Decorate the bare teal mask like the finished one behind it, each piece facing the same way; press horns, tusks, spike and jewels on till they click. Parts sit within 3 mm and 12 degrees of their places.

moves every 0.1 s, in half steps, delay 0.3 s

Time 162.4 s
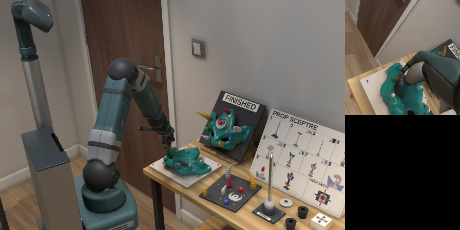C527 R480757675500600500539500592000t515541624i516553625m507543573e452635597

R499536497
R501538498
R501540498
Rt501509497i501493497m500500499
Rt501510497i501491497
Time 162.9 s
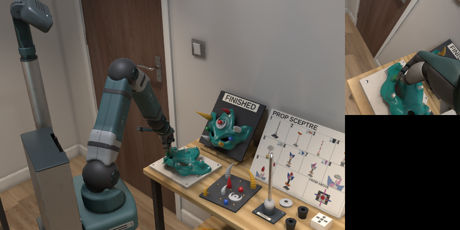C527 R480758675500600502539498592000t515541624i516553625m507543572e452635598

Rt501511497i502490497
Rt501507498i501494498
hold
R499528497t500502499i500499499m500500501
R499514497t500493500i499507500m500500502
R500504500t500487500i499512500m500500503
R500494500t500486501i499512501
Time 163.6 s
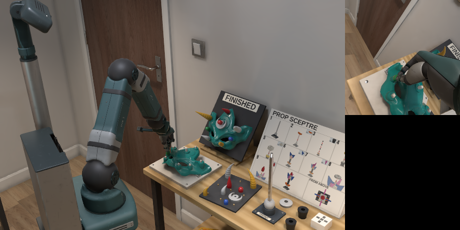C527 R480758675500600501539498592000t515541624i516553625m507543571e452636598

Rt500487501i499509501
Rt500496500i499503500
R501510498
R500520500i500499500
R500520500t500501500
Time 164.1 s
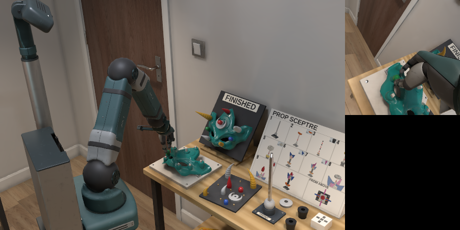C527 R480757675500600500539500592013t515526625i515567626m507543574e452635597

R500514500
R500508500t501507498i501493498
R500506500t500502500i500498500
Rt501508498i501492498m500500499
Rt501515496i502485495m500500497
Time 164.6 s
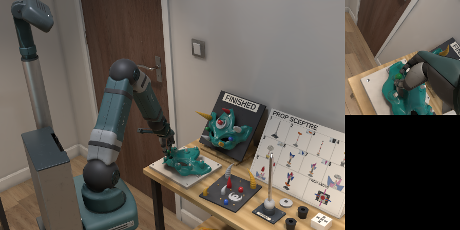C527 R480760675500600500539500592012t515527624i515566626m507543574e453636599

Rt502523491i504477490
Rt502523491i504477490m500500497
Rt502524491i504476490m500500497
R501496498t502523491i503476490m500500497
R498496499m500500497
R497496501m500500497
